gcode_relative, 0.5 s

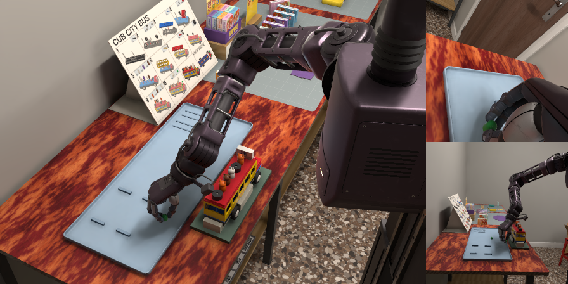R 435 -157 71, 0 0 -100, 93 37 0, 7, tips 13 29 104, 20 50 106, 5 48 105, -8 34 51, -18 33 47. Base. Camera 244 605 987, 7 -75 -66, -99 -10 0

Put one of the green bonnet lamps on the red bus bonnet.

G91 G1 X-69.6 Y-71.4 Z55.1 A-0.1 B0.3 C-14.0 S0.0
M100 (little) -0.2 1.1 -1.0
